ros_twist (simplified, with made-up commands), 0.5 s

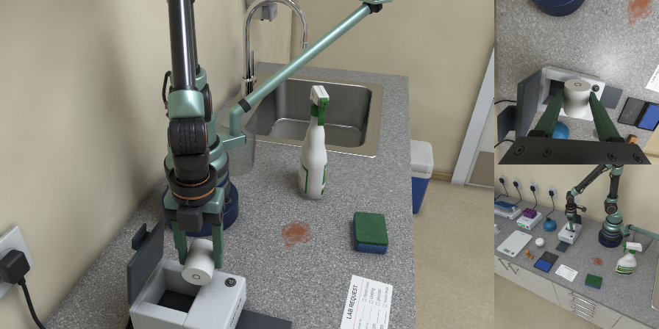R 255 -97 128, -2 1 -100, 60 80 -1, 47. Camera 719 -250 633, -74 38 -55, 47 88 -1

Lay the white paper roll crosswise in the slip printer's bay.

twist: {linear: {x: 0.004, y: -0.063, z: -0.013}, angular: {x: -0.01, y: -0.04, z: -0.25}}
gripper: {position: 0.041}
